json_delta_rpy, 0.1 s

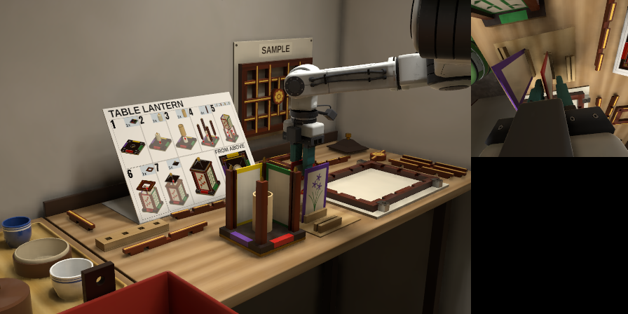R 535 -520 116, 0 0 -100, 77 -64 0, 27. Base. Camera 529 757 511, 13 -95 -28, -99 -14 0

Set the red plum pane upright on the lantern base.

{"arm": {"position": {"x": 0.0, "y": -0.1, "z": -0.4}, "grip": 0.00}}
